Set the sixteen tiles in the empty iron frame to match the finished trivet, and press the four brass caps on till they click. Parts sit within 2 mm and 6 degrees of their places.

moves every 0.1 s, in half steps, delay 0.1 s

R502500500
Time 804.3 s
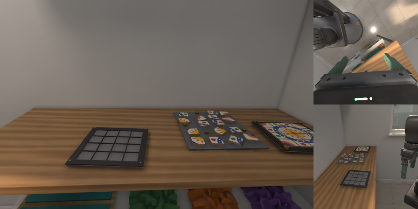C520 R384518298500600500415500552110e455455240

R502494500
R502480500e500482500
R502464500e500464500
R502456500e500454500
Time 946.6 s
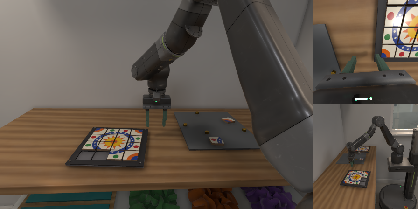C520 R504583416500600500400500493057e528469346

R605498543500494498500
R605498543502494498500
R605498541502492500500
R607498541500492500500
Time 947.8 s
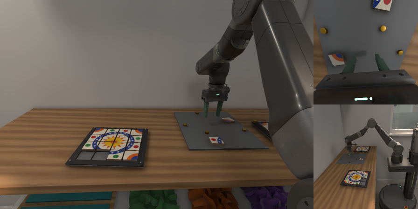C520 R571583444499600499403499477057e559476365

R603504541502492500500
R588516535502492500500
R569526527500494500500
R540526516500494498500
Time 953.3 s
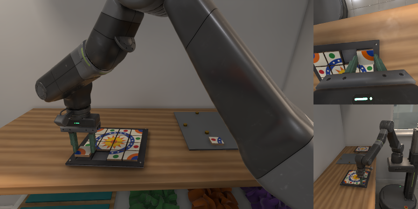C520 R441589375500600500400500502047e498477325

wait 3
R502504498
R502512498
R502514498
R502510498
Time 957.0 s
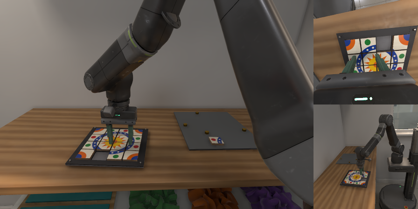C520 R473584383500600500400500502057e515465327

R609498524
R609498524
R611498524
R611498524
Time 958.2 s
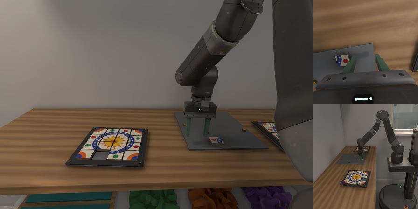C520 R543584399499600500400499501057e547457336

R595512520
R576518518
R545522511
R519518504
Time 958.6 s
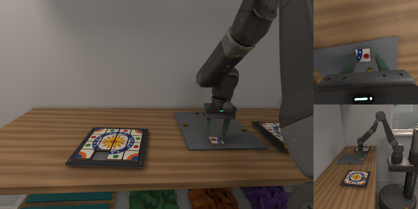C520 R562587403499600500400499502057e556459342

R504510498
hold
R500500498
R500500500500498500500
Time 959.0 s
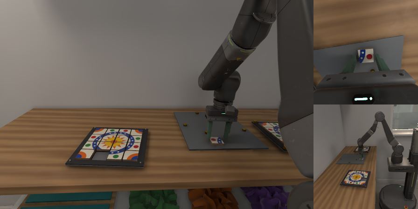C520 R563590403500600500400500501057e557460344

hold
R500498498
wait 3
R498498496
hold
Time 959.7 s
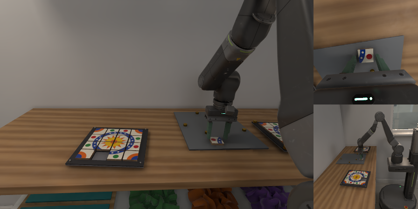C520 R563590403500600500400500501057e557460344

hold
hold
R502508498
R502516498500502500500
R502514498
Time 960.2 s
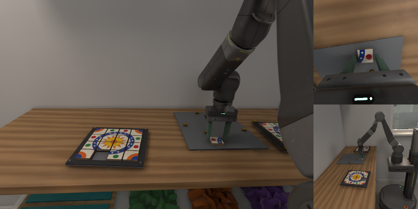C520 R563590403500600500400500501057e556460344

R500506498
hold
hold
R500498500500500500481
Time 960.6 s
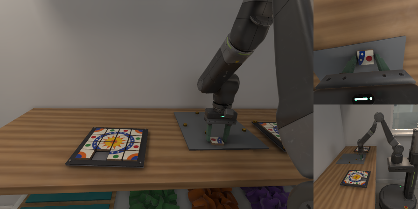C520 R563592403500600500400500501057e556461346

hold
hold
hold
hold
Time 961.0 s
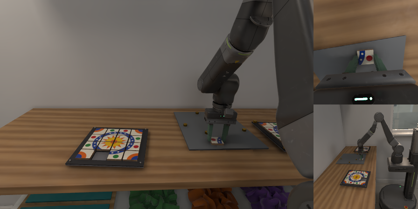C520 R563592403500600500400500501047e556461346

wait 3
R500482498
R496466496500496500500
R473458489500482500500
R444460484500468500500
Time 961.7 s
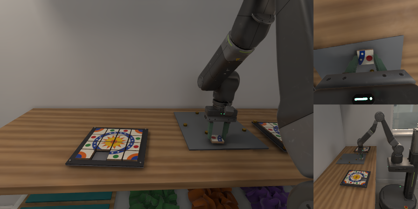C520 R562589403500600500400500500047e556460343

R417472477500462500500
R400486471500462500500
R392494469500462500500
R392496469500462502500
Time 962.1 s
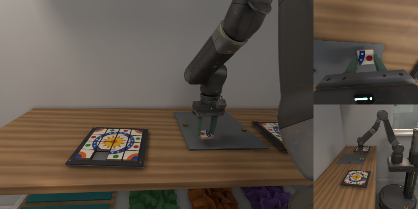C520 R546583399501600500403501475047e550457336

R394498469500460502500
R394500469500462502500
R392500469500462500500
R392500469500462500500
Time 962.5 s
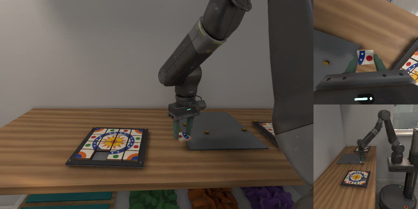C520 R523583393501600500414501449047e540457332

R392498469498462502500
R394498469498462502500
R394498471500462502500
R392500469500462502500
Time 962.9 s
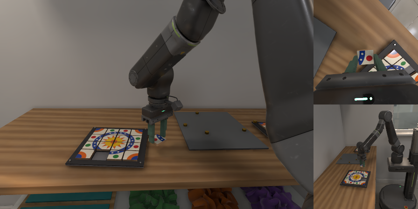C520 R500583387501600500432500427047e530459328

R392498469500462502500
R394498469500462500500
R394500471500462500500
R398504471500462502500
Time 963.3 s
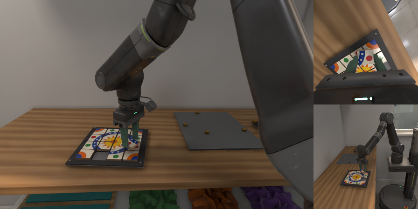C520 R476583381501600500456501410047e519463326

R409510476500460502500
R427516478500462502500
R456520487498466500500
R483518494500470500500
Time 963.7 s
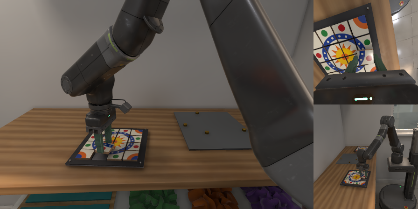C520 R456585375501600501483501401047e508469324

R498510498500482502500
R502502498
hold
R502498500500500500500
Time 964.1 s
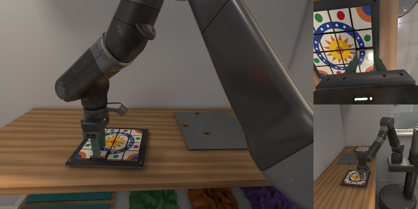C520 R454588375500600500497500400047e505471324

hold
hold
R502504500
R502512500500498500500
R504512500
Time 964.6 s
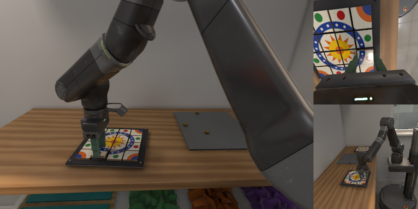C520 R454589375500600500497500400047e505471325

R504506498
R502500498
hold
hold
R500500500500500500510
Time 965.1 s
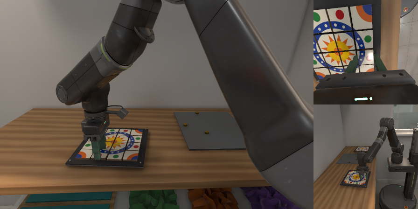C520 R454590375500600500498500400047e504472325

R500500500500500500508
hold
hold
R504498498
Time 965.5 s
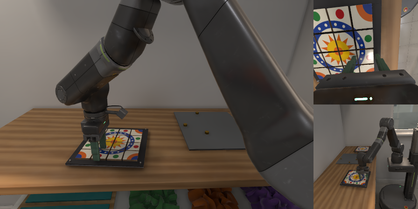C520 R454591375501600500498500400057e504472325

hold
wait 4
R504498500
hold
hold
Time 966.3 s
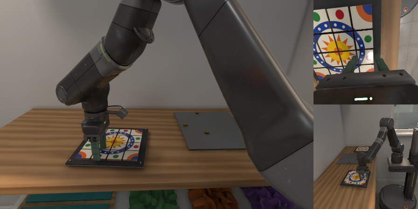C520 R454591375501600500498500400055e504472325

hold
R502482500
R508468501
R533464510500506502500
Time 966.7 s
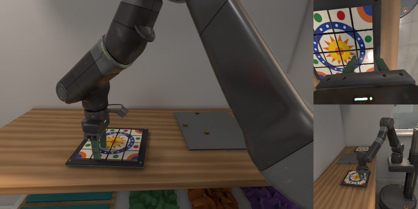C520 R454588375500600500498500400055e505471325

R563470521500510500472
R586478531500512500500
R598490534500512500500
R607496537500512500500
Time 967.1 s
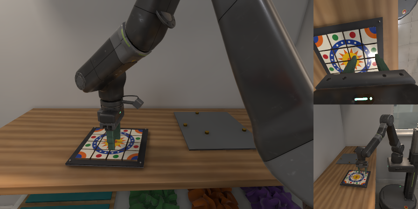C520 R468583380500600500491500400049e513466326

R607498537500512500500
R607498537502512500500
R607498537502512498500
R607498537500512498500
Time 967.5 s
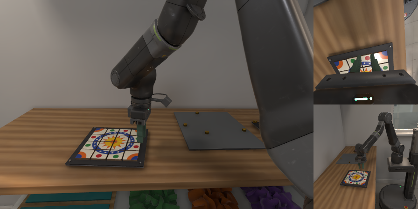C520 R491583388500600500482500402027e524461329

R607500537500512500500
R607500537500512500500
R605498537500512500500
R605498537502512498500
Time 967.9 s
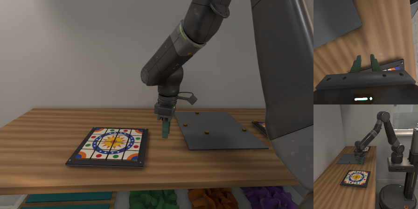C520 R513583396499600500473500404027e534460334

R607498537502514498500
R606498535500512500500
R607498537500512500500
R605500537500512498500
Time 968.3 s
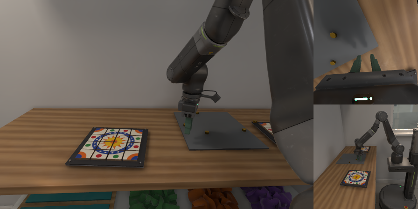C520 R536583404499600500465500406027e544459338

R605498537502512498500
R605498537502512500500
R604498535500512500500
R605500537500512498500
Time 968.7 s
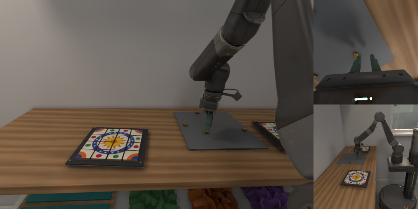C520 R558583413499600500456500410027e554461344

R605500537500512498500
R604498535502512498500
R604498535502512500500
R605500537500512500500
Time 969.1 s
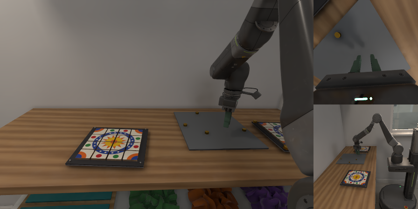C520 R581583421500600500449500414027e564464351

R603506537500512498500
R588516531500512498500
R569524523502512500500
R540526514502512500500
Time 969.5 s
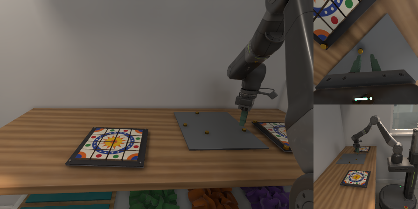C520 R601586428500600500441499419027e575470358

R515520504500510498500
R502510500500506498500
hold
hold
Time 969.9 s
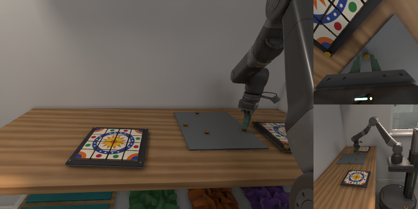C520 R605589429500600500436500423027e578474361

hold
hold
hold
R496498496
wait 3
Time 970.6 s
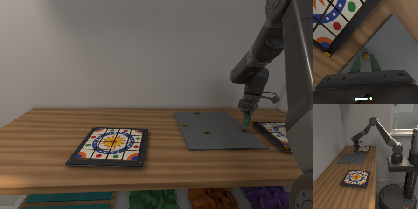C520 R604589429500600500436500423027e577473361

R498514500
R496526500500500500482
R498520498
R500506498
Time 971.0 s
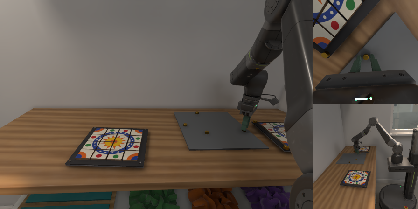C520 R604592429500600500436500423027e577475363

hold
hold
hold
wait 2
R498482498
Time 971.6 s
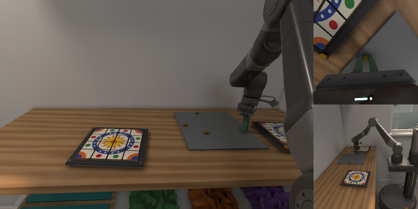C520 R604593429500600500436500423017e578475363

R494466499502504500500
R469456495502514500500
R439458493500524500500
R411470492498528500500
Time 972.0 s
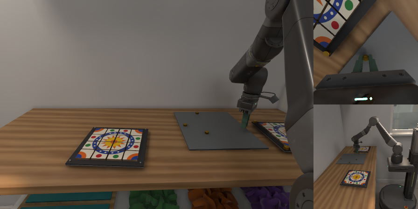C520 R602588429500600501433501426017e576472360

R392486492500530500500
R386496492500530500500
R386498490500530500500
R386498490500530502500
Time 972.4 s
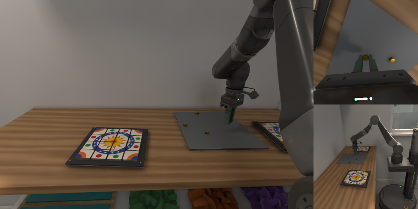C520 R580584428501600500418501442017e565468356

R386498490500530502500
R386498490500530500500
R386498490500530500500
R386498490500530502500
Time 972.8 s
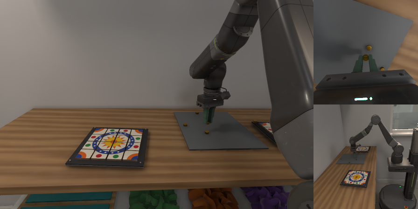C520 R556584426501600500408501462017e553467354

R388498492500530502500
R388498490500530502500
R386500490500530500500
R386500490500530500500
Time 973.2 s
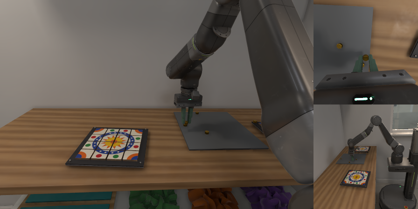C520 R532584425500600500401500483017e542469352

R388500492500528502500
R388498490500528502500
R390502492500530502500
R403510492502530500500
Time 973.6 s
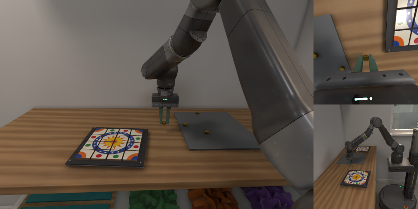C520 R507584423501600500400501505017e530472351

R423518492502530500500
R453518495500528502500
R484516498500524502500
R498510498500514502500
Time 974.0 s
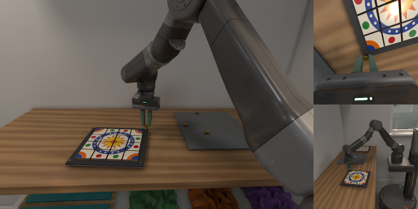C520 R490587422501600500404501527017e521477351

hold
hold
hold
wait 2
R506498499
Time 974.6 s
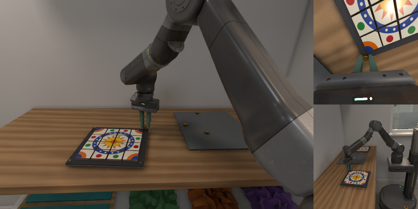C520 R489589422500600500406500533017e520478352

hold
hold
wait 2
R502502500
R502506500
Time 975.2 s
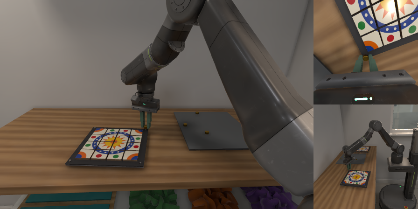C520 R490589422500600500406500533017e520478352

R502508498
R502504498
hold
hold
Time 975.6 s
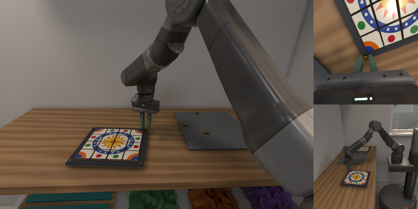C520 R490591422500600500406500533017e520479352

hold
R502504498
R502510498
R502512498
R502514500
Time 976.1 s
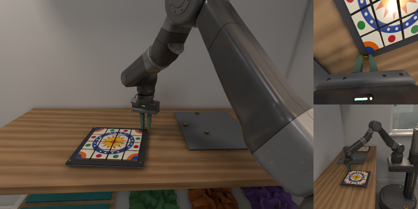C520 R490591422500600500406500533017e520479353

hold
hold
hold
R502502500
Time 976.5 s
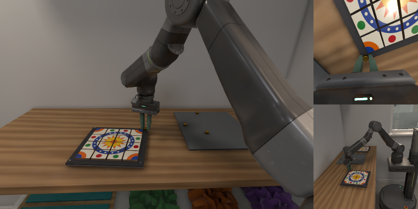C520 R490592422500600500405500533017e520479353

R502494498
R502492498
hold
hold
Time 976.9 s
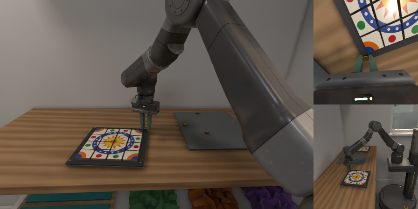C520 R490592422500600500406500533017e520479353

R502494500500500500510
R502496500
hold
hold
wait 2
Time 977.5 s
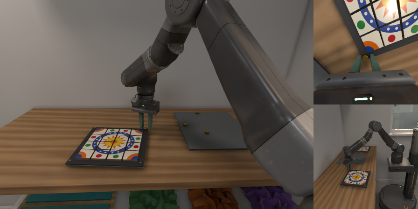C520 R490591422500600500406500533027e520479353

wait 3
R504484498
R508470499
R531464507502498500500
R558470518500496500500
